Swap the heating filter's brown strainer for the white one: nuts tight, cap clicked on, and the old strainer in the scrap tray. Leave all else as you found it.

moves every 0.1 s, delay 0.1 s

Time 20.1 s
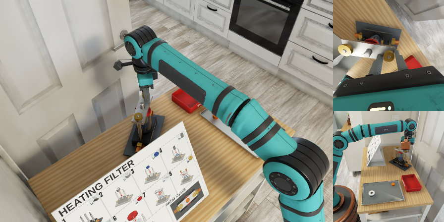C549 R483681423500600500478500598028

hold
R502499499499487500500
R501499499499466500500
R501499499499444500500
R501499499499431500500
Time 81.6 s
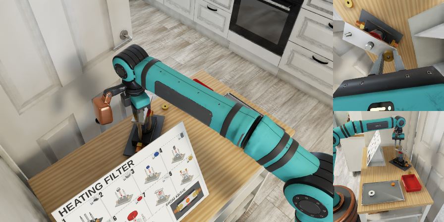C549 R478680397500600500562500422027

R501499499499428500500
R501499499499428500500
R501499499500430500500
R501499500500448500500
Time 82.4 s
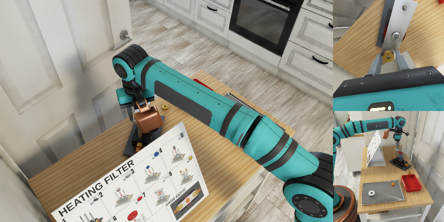C549 R478680397500600500593500536038

R502498499500503500500
R502498499500521501500
R501498499500543501500
R501498499500561500500
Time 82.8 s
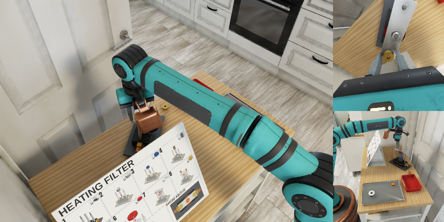C549 R478680397500600500595500531038

R501498499500570500500
R501499500500572500500
R502499500500573500500
R502498500500573501500
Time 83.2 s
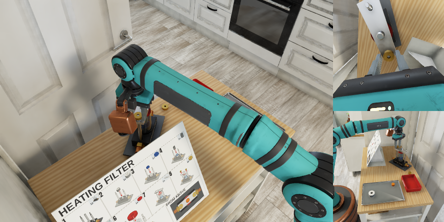C549 R478680397500600500592500461038

R502498500500573501500
R502498499501573501500
R502499499501573500500
R501499499500573500500
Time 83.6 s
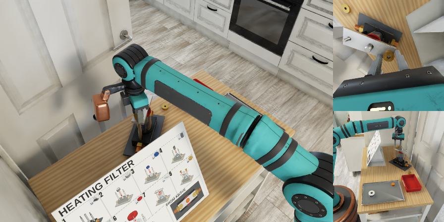C549 R478680397500600500535500406038

R501499500500573500500
R501498500500572500500
R502498499501572500500
R502498499501572500500
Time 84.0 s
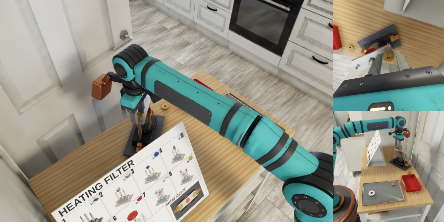C549 R478680397500600500455500410038

R502498499501573500500
R501498500500573500500
R501499500500573500500
R501499500500573500500
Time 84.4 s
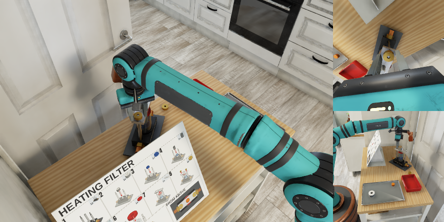C549 R479680397500600500404500471038

R501499499500573500500
R501498499500573499500
R501498499500571499500
R501498500500563499500
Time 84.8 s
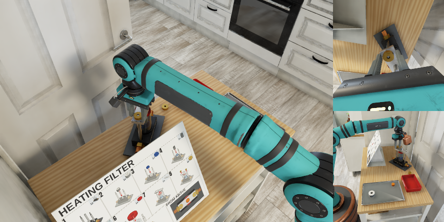C549 R478680397500600500409500541038

R502499500500552500500
R502499500500534500500
hold
hold
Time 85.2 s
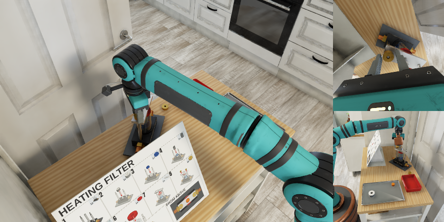C549 R478680397500600500460500591038

R501498499
R501498499500500500500
hold
hold
R502499500500500500462
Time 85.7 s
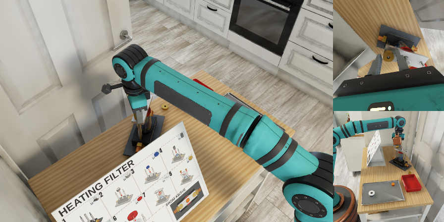C549 R478680397500600500465500594038

hold
hold
hold
R502498500500490500500
R501498500500468500500
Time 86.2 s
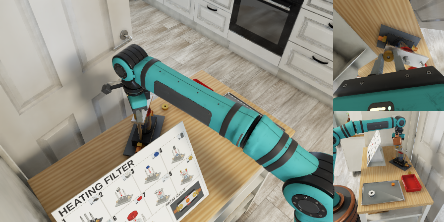C549 R478680397500600500464500593027

R501498500500447500500
R501498500500433500500
R501498500500429500500
R501498500500427500500
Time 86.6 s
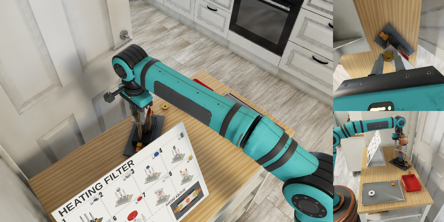C549 R478680396500600500421500561027

R501498500500427500500
R501498500500427500500
R501498500500427500500
R501498500500426500500
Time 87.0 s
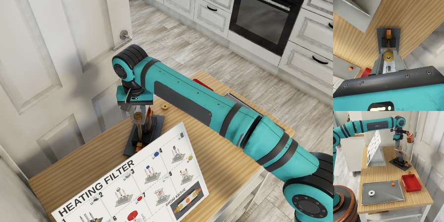C549 R478680396500600500401500485027

R501498500500426500500
R501498500499426500500
R501498500499427500500
R501498500499427500500
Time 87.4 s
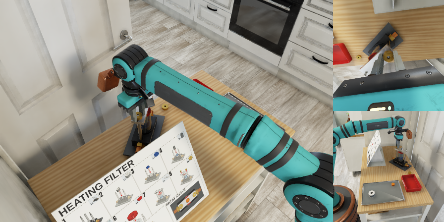C549 R479680397500600501444501417027

R501498500499427500500
R501498500499426500500
R501498500499426500500
R501498500499426500500
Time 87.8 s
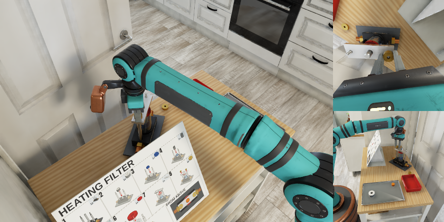C549 R479680397500600501522501402027

R501498500499427500500
R501497499499427500500
R501497499499427500500
R501496499499427500500
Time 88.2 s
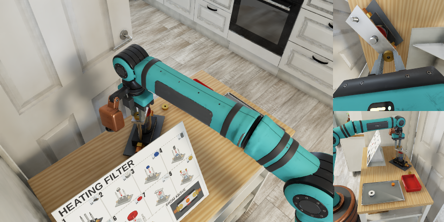C549 R478680397500600500586501449027

R501496500500427500500
R501496500500436500500
R502497499500456500500
hold
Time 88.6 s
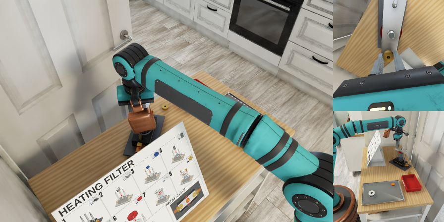C549 R478679397500600500597500524027

hold
R501498500
R501498500
R501497500
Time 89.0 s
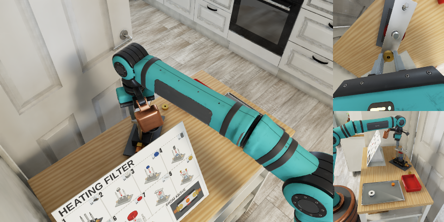C549 R478679397500600499593500535027

R501486499
R502470499
R508458502501506500500
R518454506501514500500
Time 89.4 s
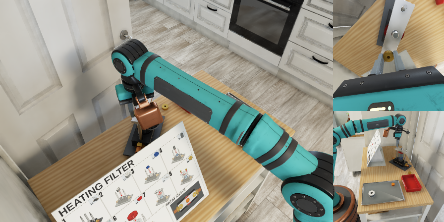C549 R478675397500600499594500535027

R535466512500525500500
R551482518500535500500
R562503521500544500500
R565520523500550500500
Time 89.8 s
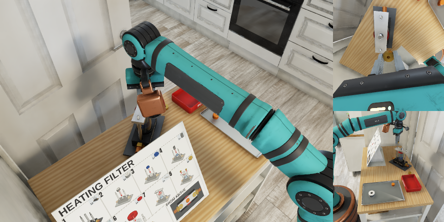C549 R487665400500600500599500514027

R563533522500553500500
R558543520500554500500
R553550518500551500500
R548556516501547500500
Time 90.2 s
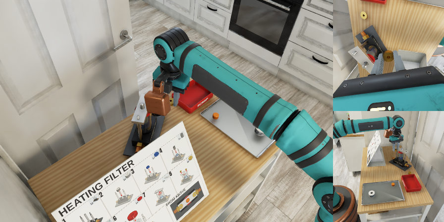C549 R508676409500600499587500451027

R541561514501537499500
R535565512501526499500
R528568509500514500500
R522570507
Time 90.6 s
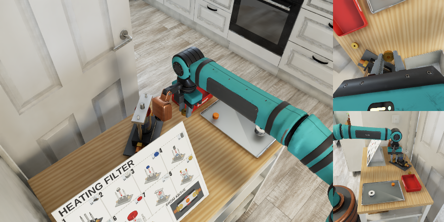C549 R521696414500600500561500421027

R515565504
R510558502
R505544500
R503531499
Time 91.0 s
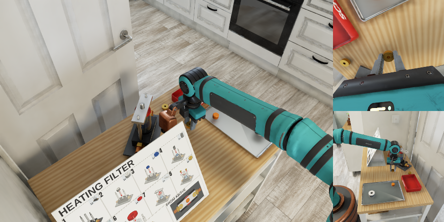C549 R526717416500600499558500419027

R501518499
hold
hold
hold
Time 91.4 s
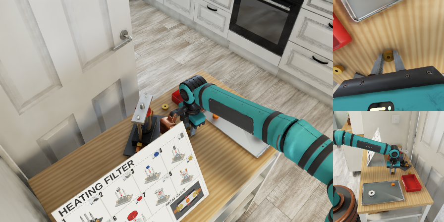C549 R526724416500600500558500419027

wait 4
R500499499
hold
hold
hold
R500499500500500500515
hold
hold
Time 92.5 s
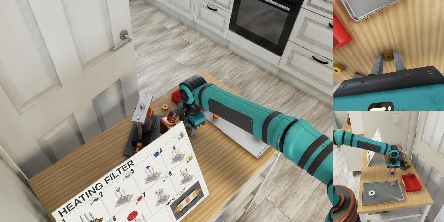C549 R526724416500600500558500419039

hold
R501495499
R501485499
R500472497
R496457493
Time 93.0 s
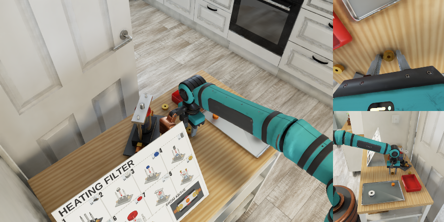C549 R526724416500600500558500419042

R491446487
R484439483
R479438482500506500516
R473441484500520500500
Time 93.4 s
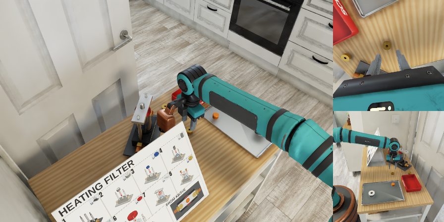C549 R523708412500600500558500419042

R471447486500535500500
R471454490500547500500
R472460492500554500500
R473465495500556500500
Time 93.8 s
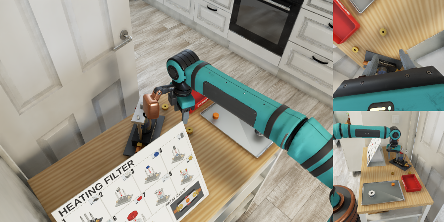C549 R516692408500600500538500408058

R474469496500557500500
R474472498500557500500
R474475500500557500500
R473475500500557500500
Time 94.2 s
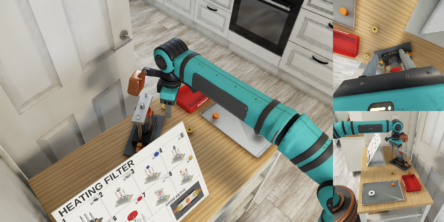C549 R506680406500600500469500405058

R471477502500557500500
R470478503501557500500
R467481505501557500500
R464484507501556500500
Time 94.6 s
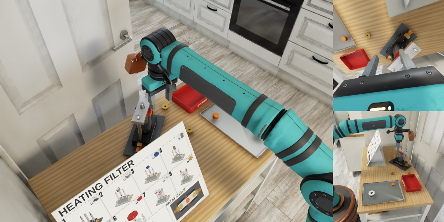C549 R496673407500600500419500442058

R463491508500553500500
R468503508500546500500
R476517506500535500500
R487529504500521500500
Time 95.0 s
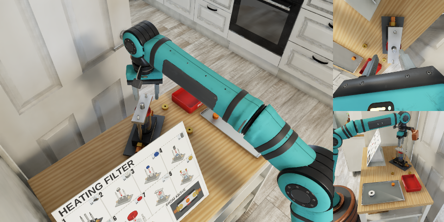C549 R484669409500600500400500498058

R495535501
R500536500
R501530499
R502519500
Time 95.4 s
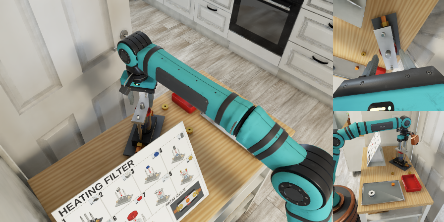C549 R480680410501600500401501517058

hold
hold
hold
hold
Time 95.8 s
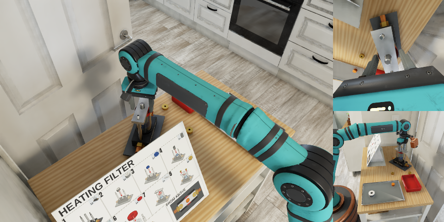C549 R480685410500600500401500517058

hold
hold
R502498499
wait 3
R501498500500500500472
hold
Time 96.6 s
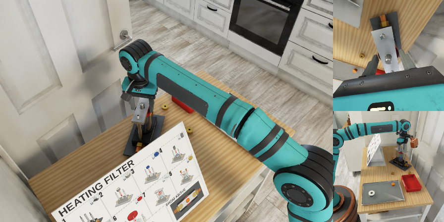C549 R481685410500600500401500517058

hold
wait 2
R502490500
R502478500
R502464499
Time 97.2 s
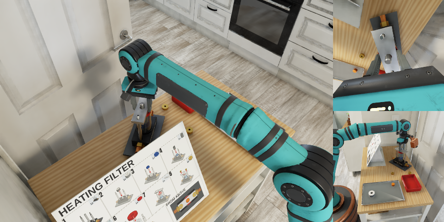C549 R481685410501600500401501517044

R502455499
R509453496
R518458493500498500500
R536471487500496501500
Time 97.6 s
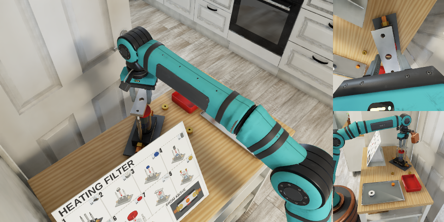C549 R481673410501600500401500517044

R552486481500493501500
R564500477500492500500
R568511475500491500500
R568519475500490500500
